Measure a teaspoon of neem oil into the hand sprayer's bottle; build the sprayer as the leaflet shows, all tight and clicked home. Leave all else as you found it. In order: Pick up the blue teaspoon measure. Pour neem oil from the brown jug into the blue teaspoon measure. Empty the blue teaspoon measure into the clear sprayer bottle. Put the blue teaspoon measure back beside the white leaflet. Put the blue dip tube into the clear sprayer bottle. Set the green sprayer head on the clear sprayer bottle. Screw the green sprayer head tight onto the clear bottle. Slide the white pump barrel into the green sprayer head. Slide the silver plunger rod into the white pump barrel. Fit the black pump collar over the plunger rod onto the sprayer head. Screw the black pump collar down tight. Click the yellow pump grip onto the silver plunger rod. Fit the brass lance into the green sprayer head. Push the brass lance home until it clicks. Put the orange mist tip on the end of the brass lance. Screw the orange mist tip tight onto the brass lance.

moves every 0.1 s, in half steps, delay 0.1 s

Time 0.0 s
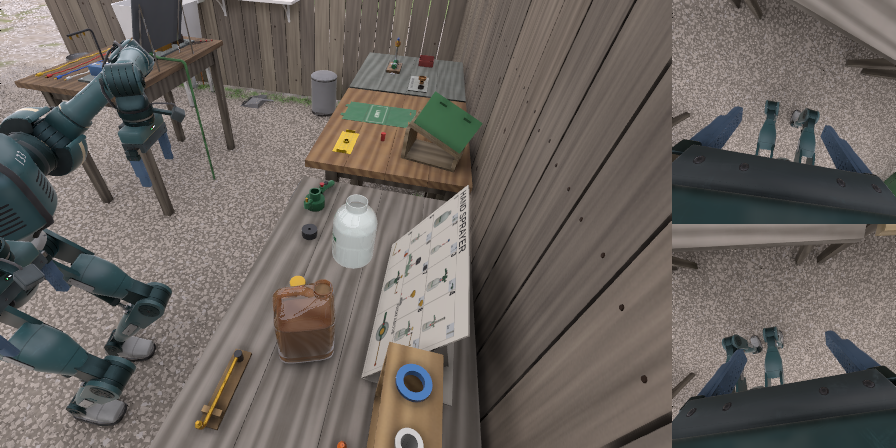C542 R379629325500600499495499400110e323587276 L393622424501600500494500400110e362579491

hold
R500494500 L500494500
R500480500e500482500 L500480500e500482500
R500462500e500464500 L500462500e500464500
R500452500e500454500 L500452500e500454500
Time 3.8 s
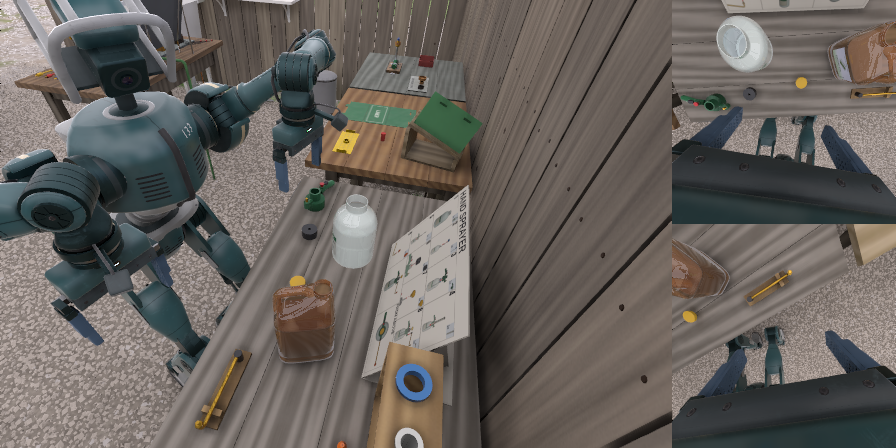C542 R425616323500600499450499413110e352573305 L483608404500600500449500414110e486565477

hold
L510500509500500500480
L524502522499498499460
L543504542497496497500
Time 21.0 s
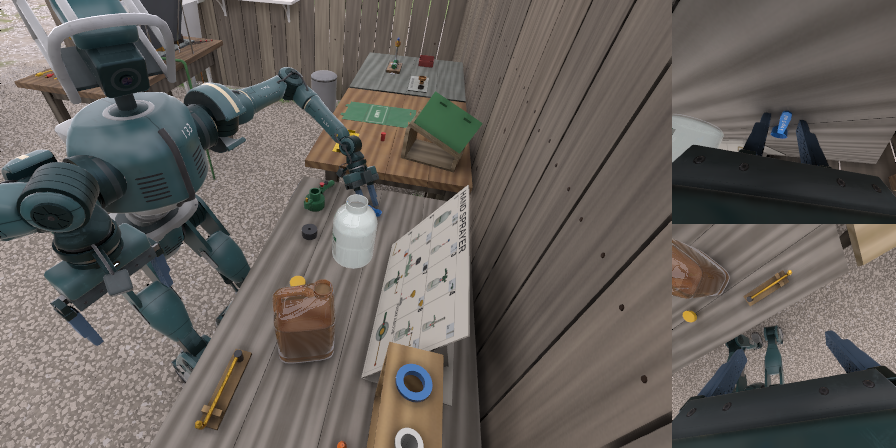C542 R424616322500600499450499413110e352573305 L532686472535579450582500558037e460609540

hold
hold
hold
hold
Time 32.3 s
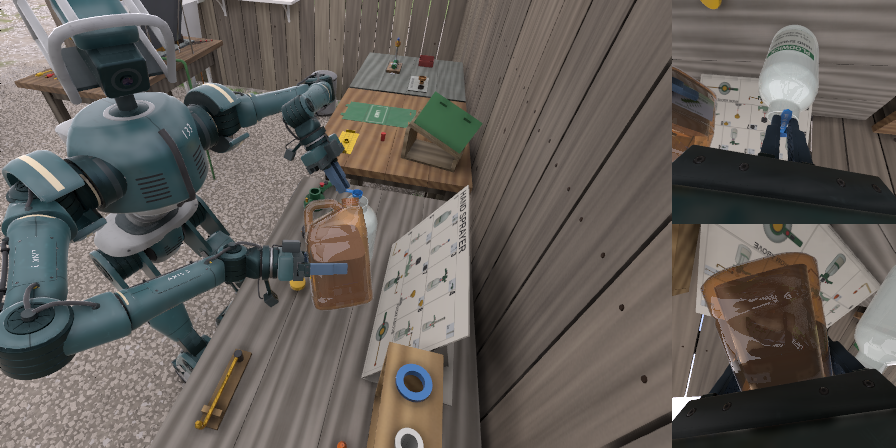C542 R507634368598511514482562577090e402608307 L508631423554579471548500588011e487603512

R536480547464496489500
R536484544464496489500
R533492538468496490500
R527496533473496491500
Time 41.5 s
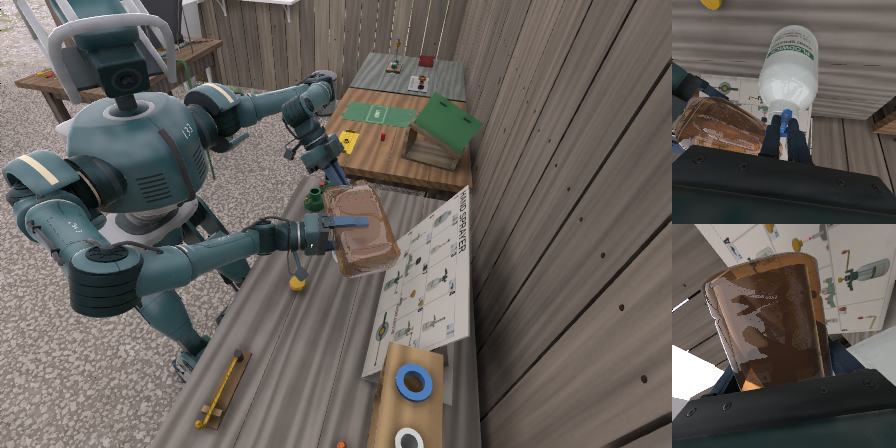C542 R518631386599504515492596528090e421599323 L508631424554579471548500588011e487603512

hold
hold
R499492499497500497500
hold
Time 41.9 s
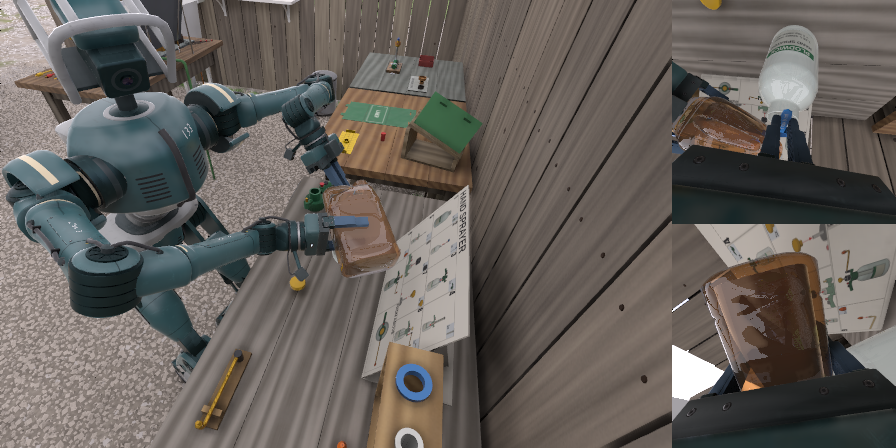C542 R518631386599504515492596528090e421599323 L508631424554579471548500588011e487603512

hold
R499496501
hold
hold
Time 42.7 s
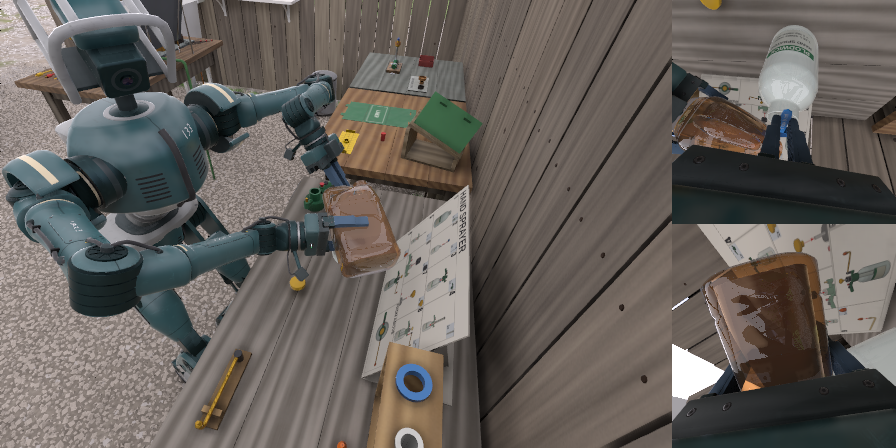C542 R518631386599504515492596527090e421598323 L508631424554579471548500588011e487603512

hold
hold
hold
R499492501
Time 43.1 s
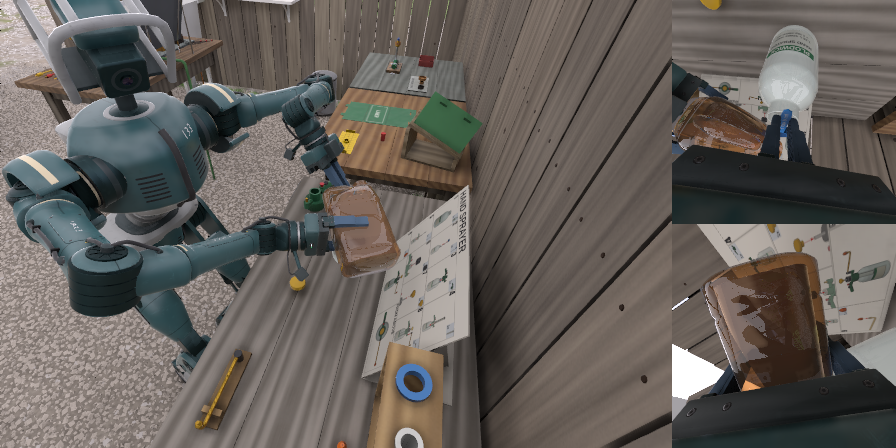C542 R518631386599504515492596527090e421598323 L508631424554579471548500588011e487603512

hold
hold
hold
hold
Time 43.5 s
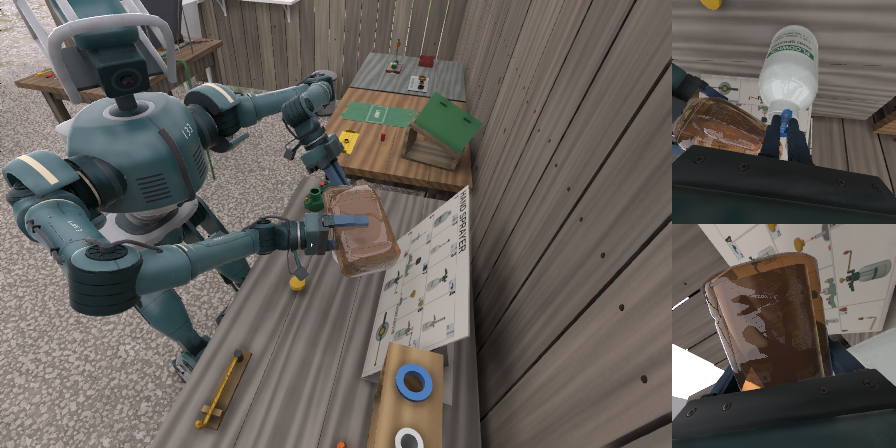C542 R518631386599504515492596527090e421598323 L508631424554579471548500588011e487603512

hold
hold
R499494499
hold
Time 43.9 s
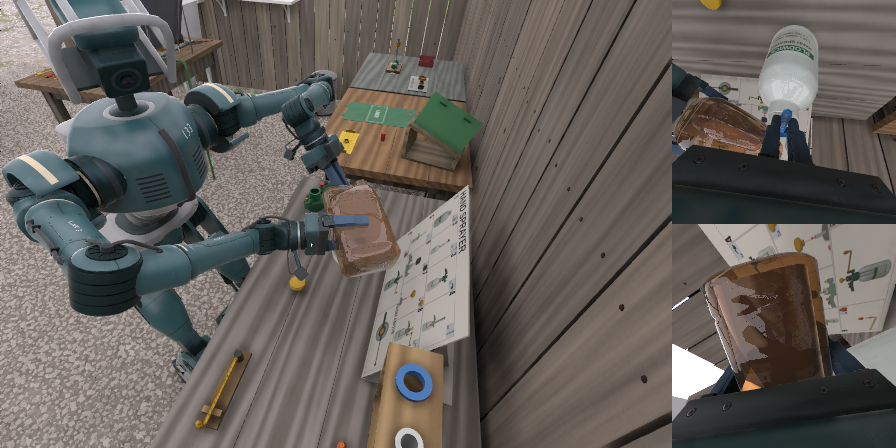C542 R518631386599504515492596527090e421598323 L508631424554579471548500588011e487603512

hold
hold
hold
hold
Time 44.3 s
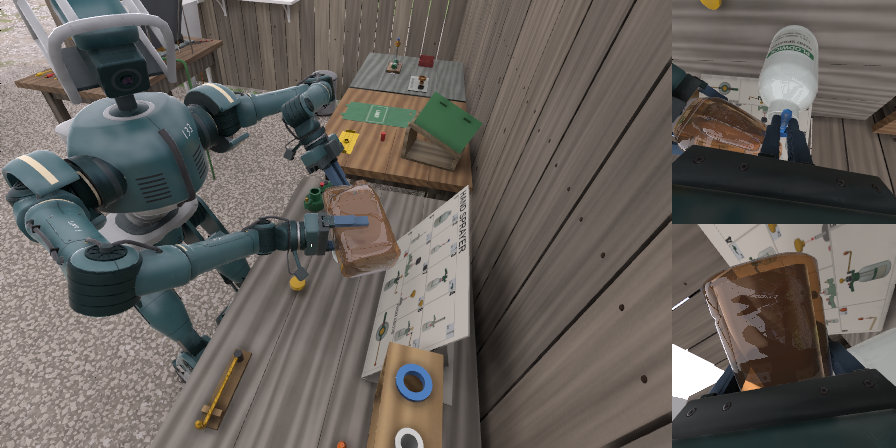C542 R518631386599504515492596527090e421598323 L508631424554579471548500588011e487603512

hold
hold
R499494501498500496500
hold
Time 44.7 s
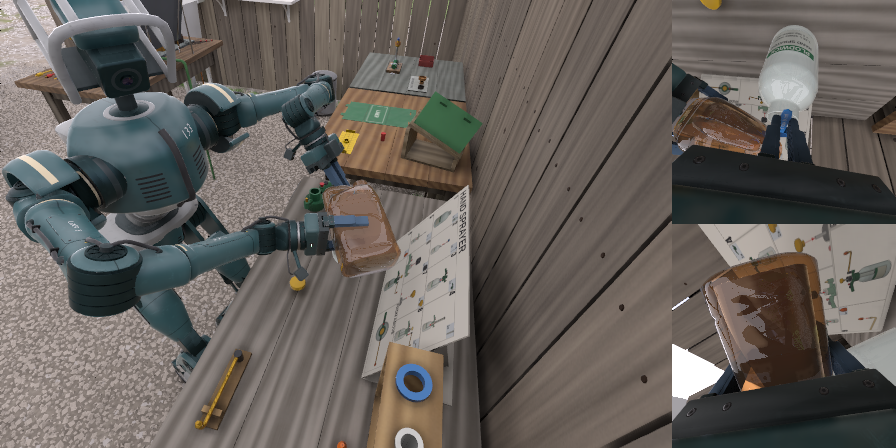C542 R518631386599504515492596527090e421598323 L508631424554579471548500588011e487603512

R499494501
hold
hold
hold
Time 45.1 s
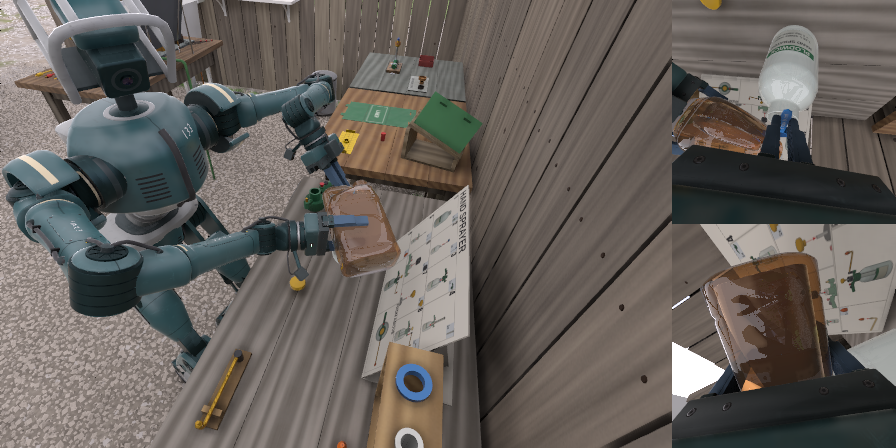C542 R518631386599503515493596526090e421598323 L508631424554579471548500588011e487603512

hold
hold
hold
hold
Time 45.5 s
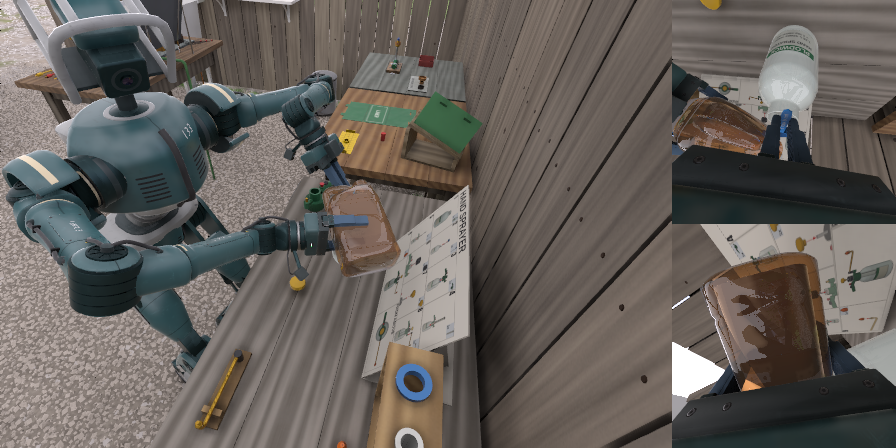C542 R517631386599503515493596526090e421598323 L508631424554579471548500588011e487603512

R499494499499502499500
hold
hold
R499494501
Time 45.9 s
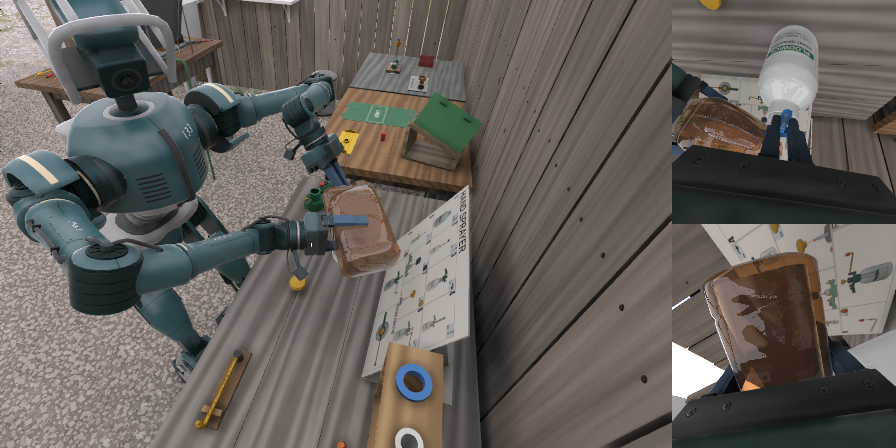C542 R517631386599503515493597525090e421598323 L508631424554579471548500588011e487603512

hold
hold
hold
hold
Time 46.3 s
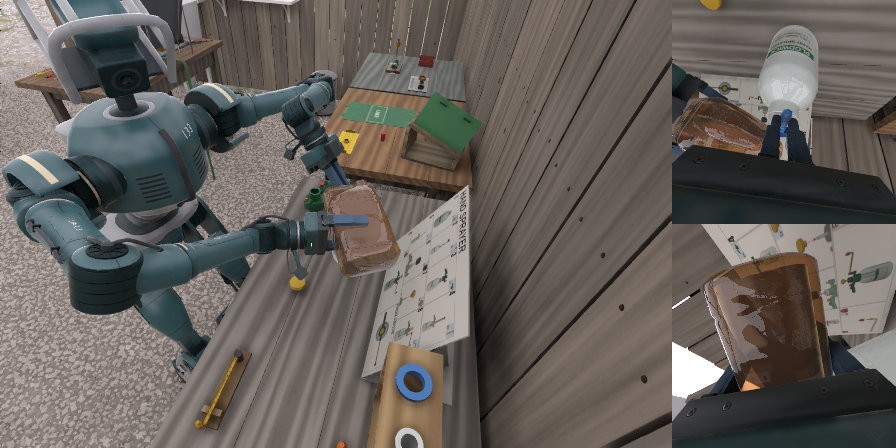C542 R517631386599504514493597525090e421598323 L508631424554579471548500588011e487603512

hold
hold
hold
hold
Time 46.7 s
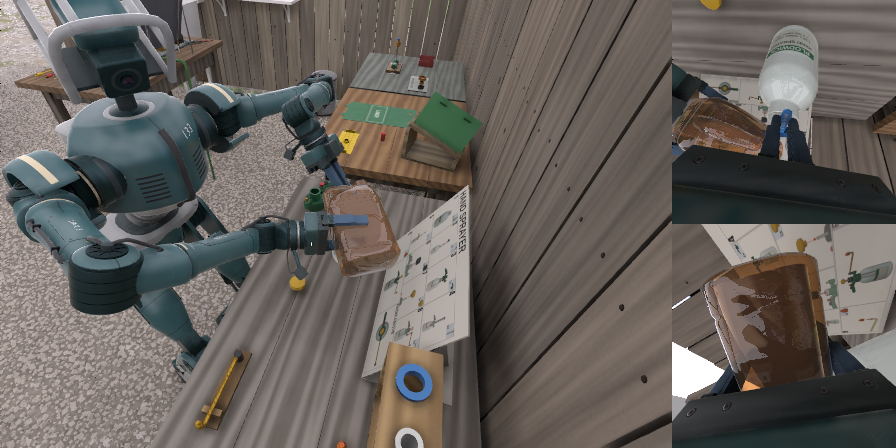C542 R517631386599504515493597525090e421598323 L508631424554579471548500588011e487603512

hold
R500492500
hold
hold
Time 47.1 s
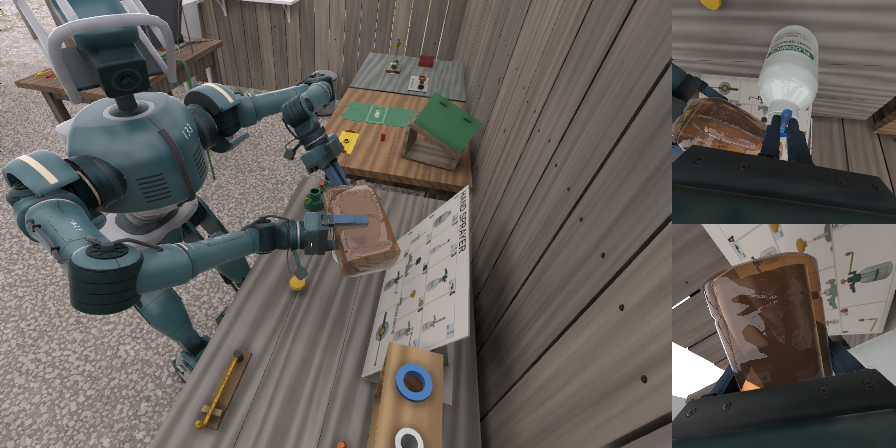C542 R518631386599504515493597525090e421598323 L508631424554579471548500588011e487603512

hold
hold
hold
hold
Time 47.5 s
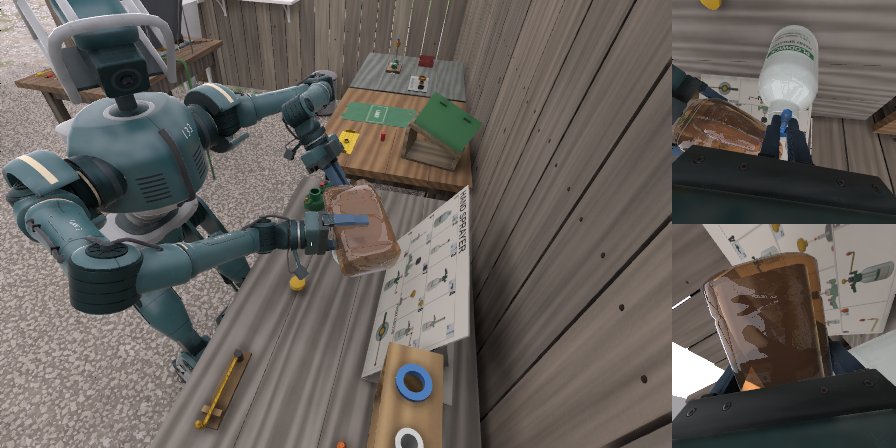C542 R518630386599504514493597525090e421598323 L508631424554579471548500588011e487603512

hold
hold
R497494500497500497500
hold
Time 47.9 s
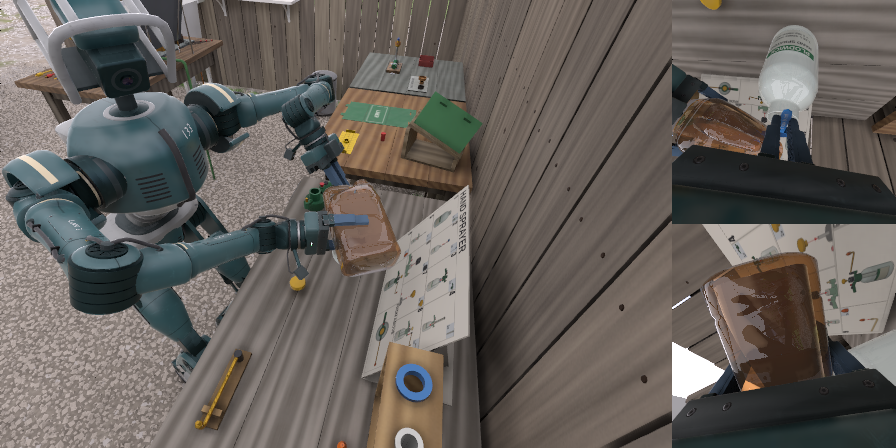C542 R518630386599504514493597525090e421598323 L508631424554579471548500588011e487603512

R499494501500498497500
hold
hold
hold
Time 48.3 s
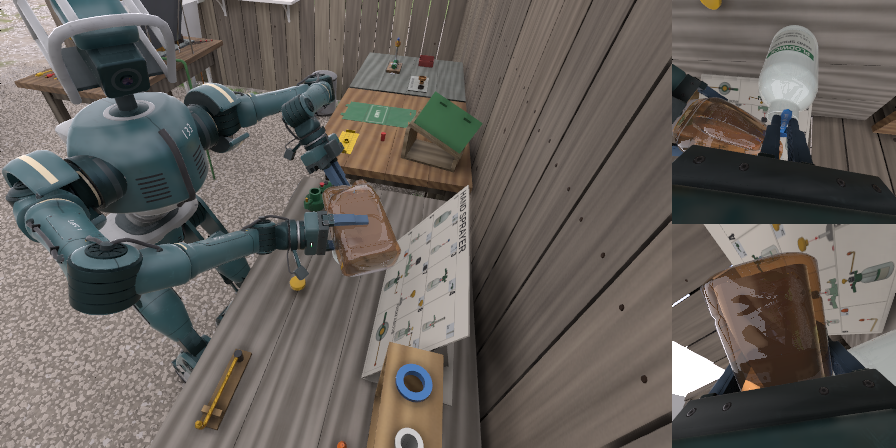C542 R518631386599503515493597524090e421598323 L508631424554579471548500588011e487603512

hold
hold
hold
hold
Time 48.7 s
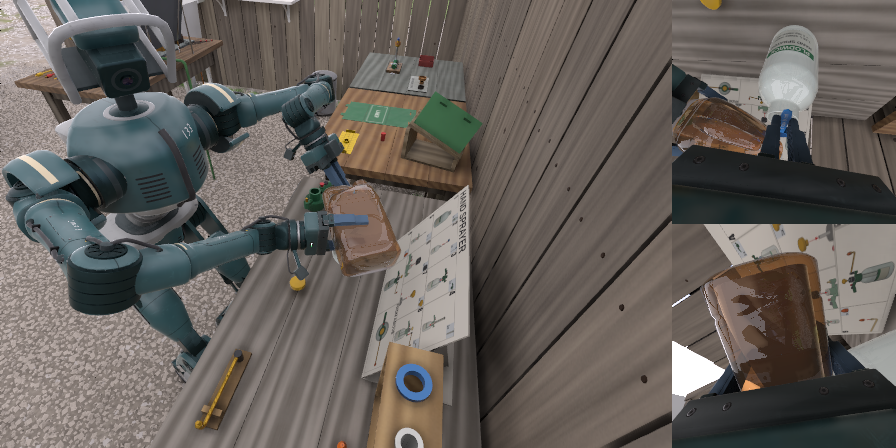C542 R518630386599503515493597524090e421598323 L508631424554579471548500588011e487603512

hold
hold
hold
hold
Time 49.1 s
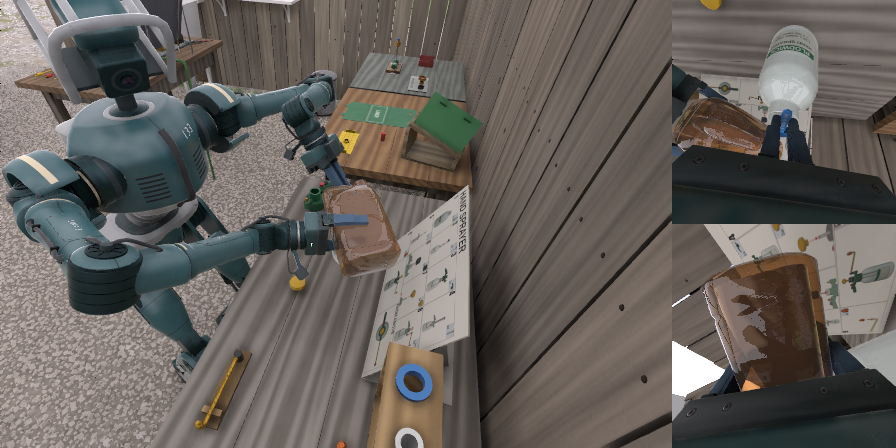C542 R518630386599503515493597524090e421598323 L508631424554579471548500588011e487603512

R500492500
hold
hold
R497494500499502499500
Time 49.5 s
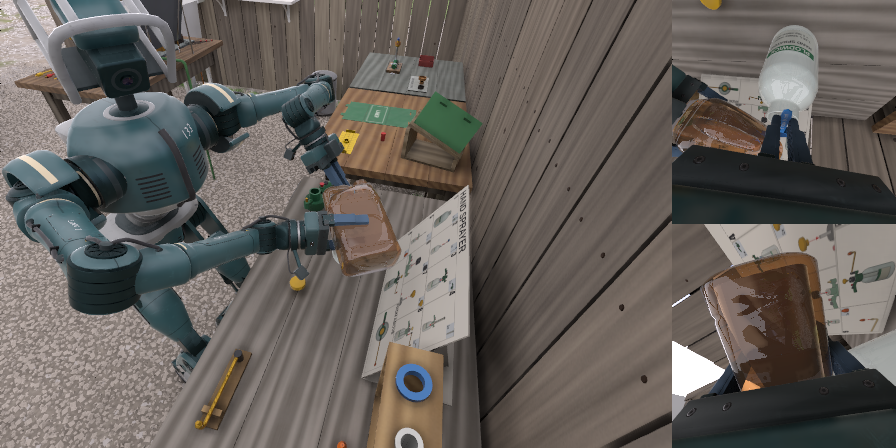C542 R518630386599503515493597524090e421597323 L508631424554579471548500588011e487603512

hold
R499494501500500497500
hold
hold
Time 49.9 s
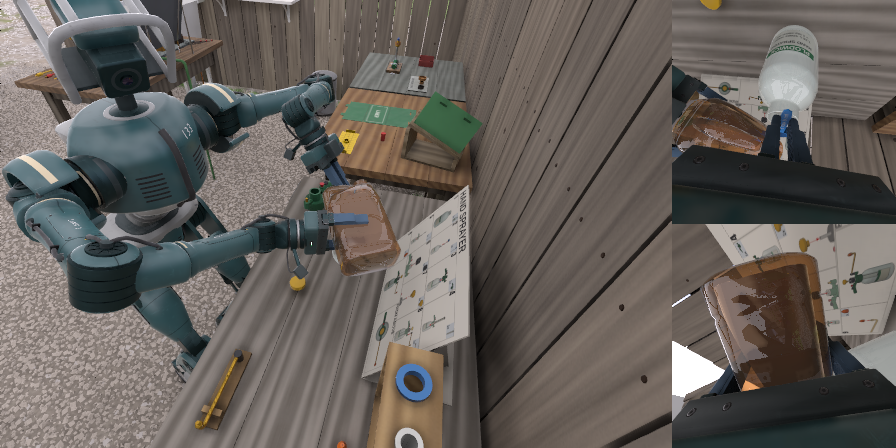C542 R517630386599503515493597524090e421597324 L508631424554579471548500588011e487603512

hold
hold
hold
hold
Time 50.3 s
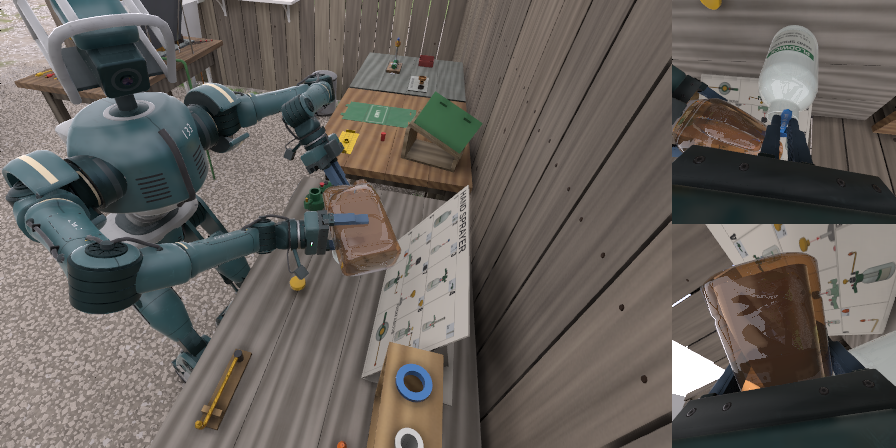C542 R518630386599503515493597524090e421597323 L508631424554579471548500588011e487603512

hold
hold
hold
hold
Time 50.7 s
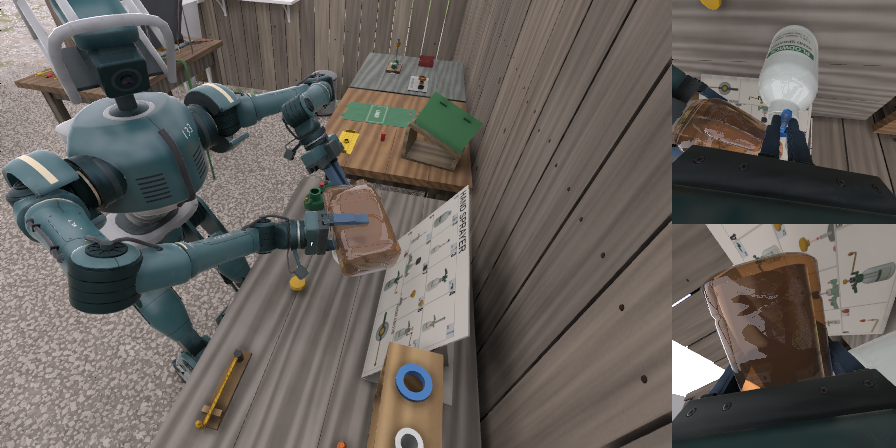C542 R518630386599503515493597524090e421597323 L508631424554579471548500588011e487603512

hold
R497494500499500499500
hold
hold
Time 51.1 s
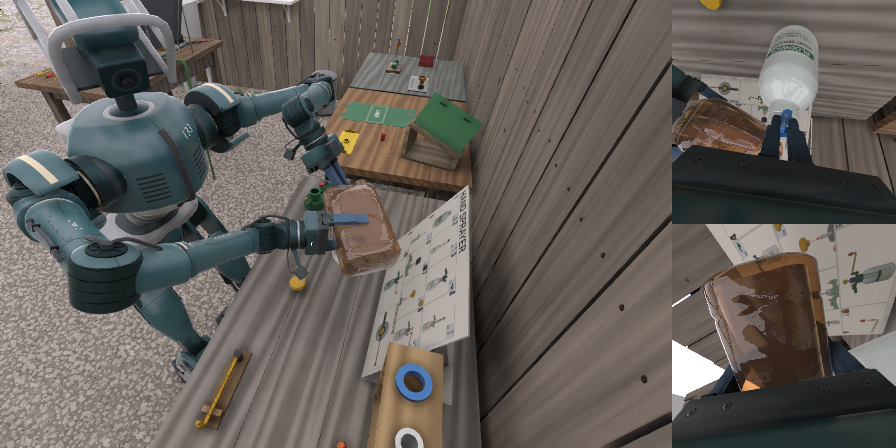C542 R518630386599503515493597524090e421597323 L508631424554579471548500588011e487603512

R500492500500500497500
hold
hold
hold
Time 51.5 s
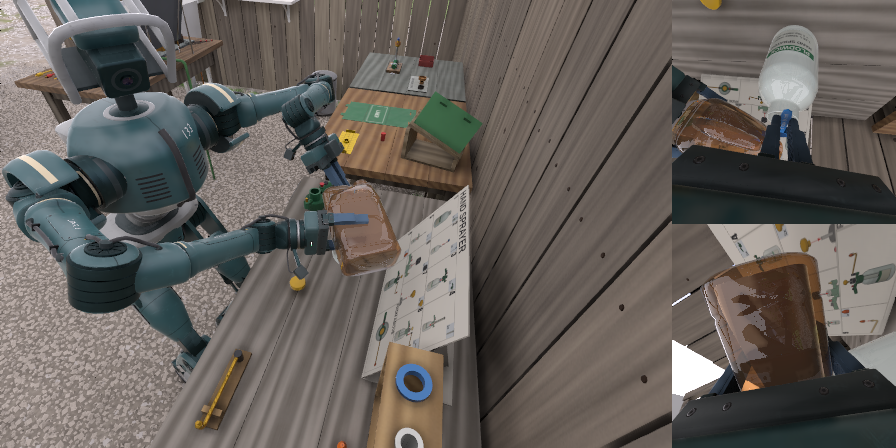C542 R518630386599503515493597523090e421597323 L508631424554579471548500588011e487603512

hold
hold
hold
hold
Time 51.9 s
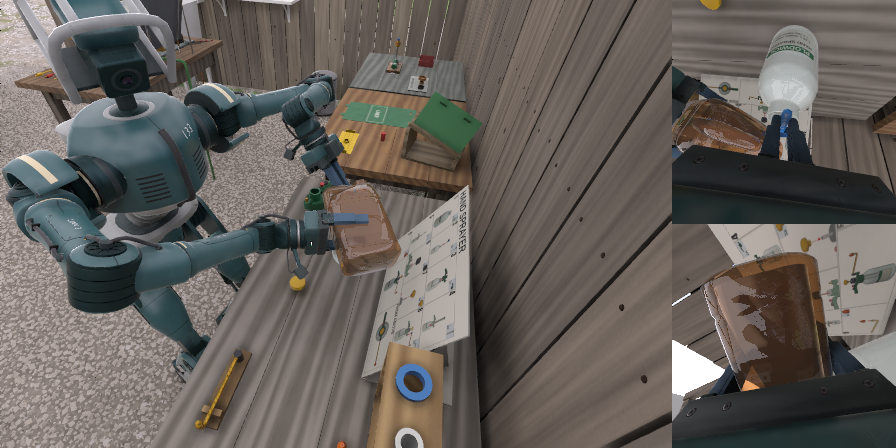C542 R518630386599503515493597523090e421597323 L508631424554579471548500588011e487603512

hold
hold
R499494501500500497500
hold
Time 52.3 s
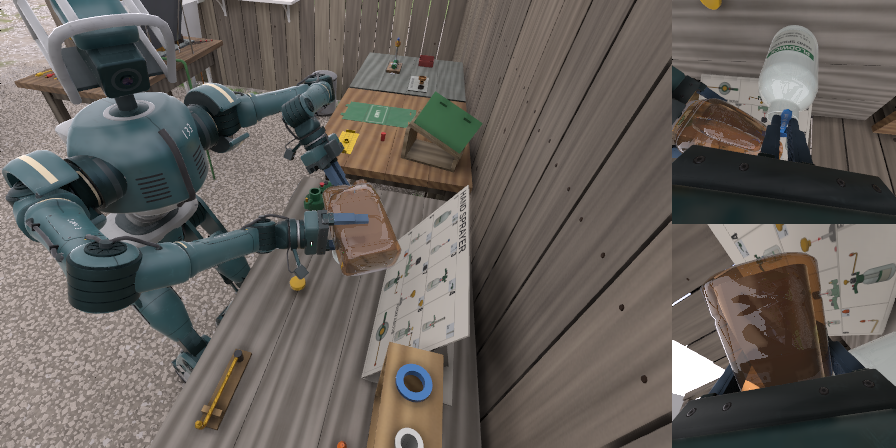C542 R518630386599503515493597523090e421597323 L508631424554579471548500588011e487603512

hold
hold
hold
hold
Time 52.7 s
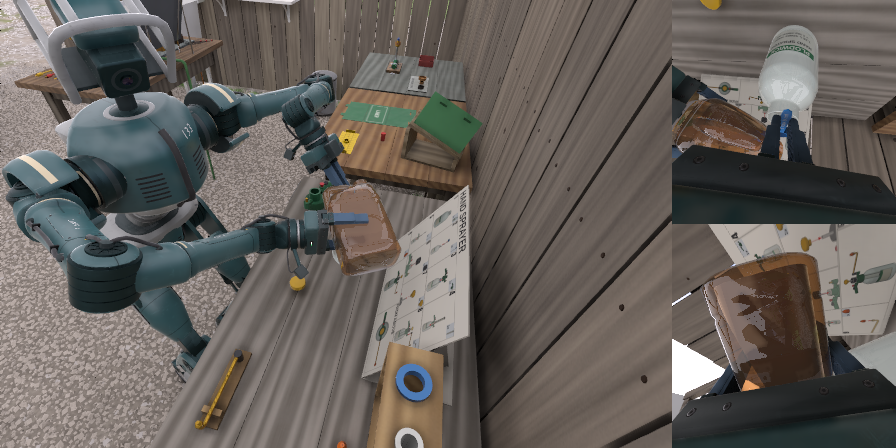C542 R518630386599503515494597523090e421597324 L508631424554579471548500588011e487603512

hold
hold
hold
hold
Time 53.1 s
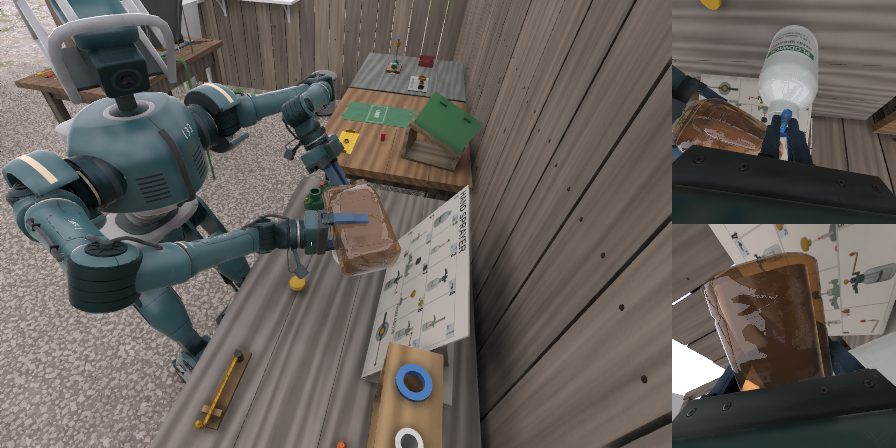C542 R518630386599503515494597523090e421597324 L508631424554579471548500588011e487603512

R500494500499500499500
hold
R499492501
R497492500500500497500
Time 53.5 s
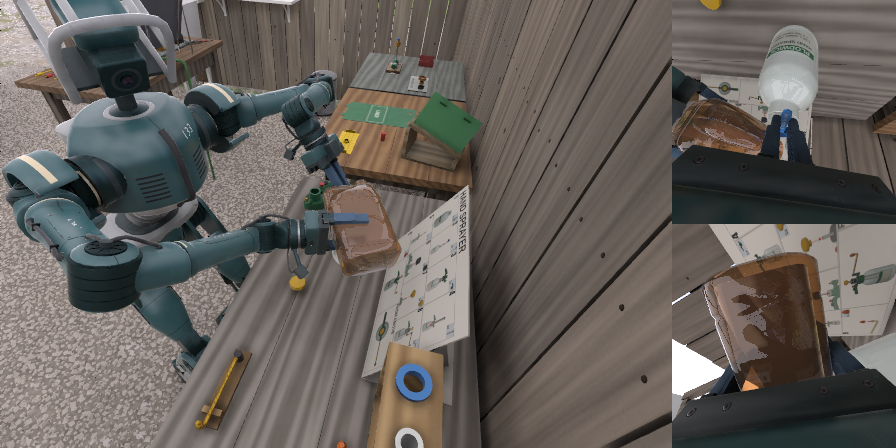C542 R518630386599503515493597522090e421597324 L508631424554579471548500588011e487603512

hold
hold
hold
hold
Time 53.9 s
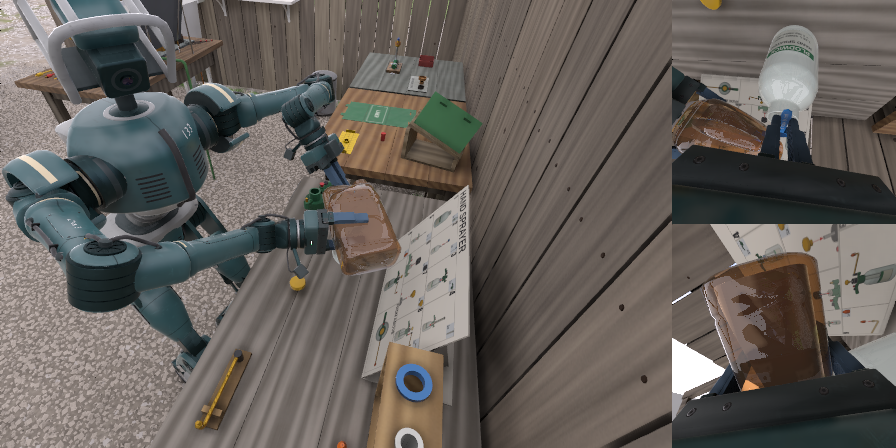C542 R517630386599503515494597522090e421596324 L508631424554579471548500588011e487603512

hold
hold
hold
hold
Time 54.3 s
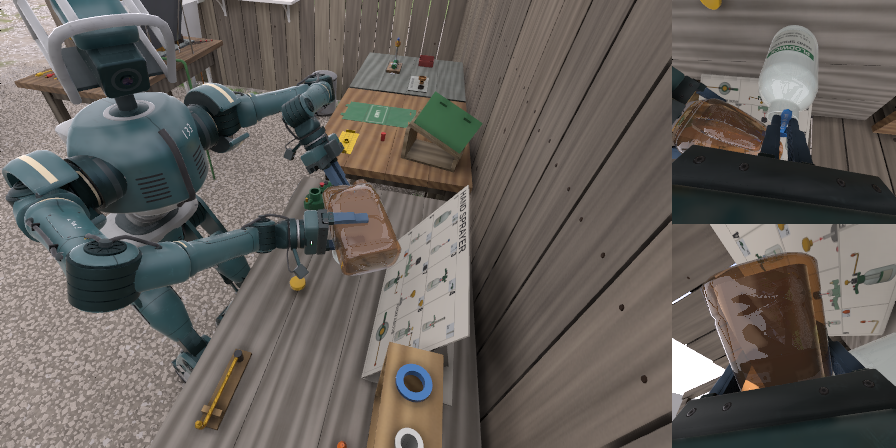C542 R517630386599503515494597522090e421597324 L508631424554579471548500588011e487603512

hold
hold
R499494501500500497500
hold
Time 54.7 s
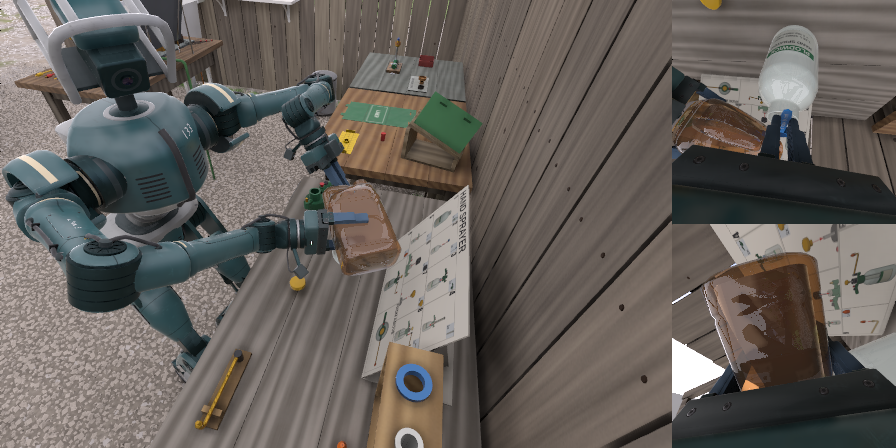C542 R518630386599503515494597522090e421597324 L508631424554579471548500588011e487603512

hold
hold
hold
hold
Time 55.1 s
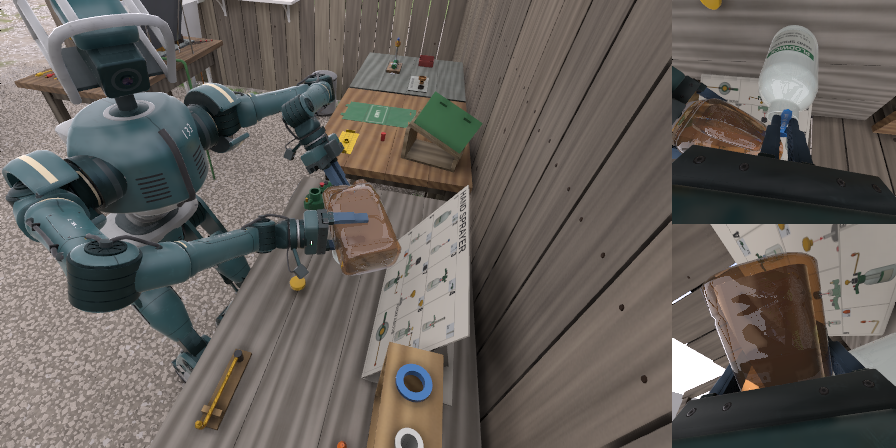C542 R517630386599503515494597522090e421597324 L508631424554579471548500588011e487603512

hold
hold
hold
hold
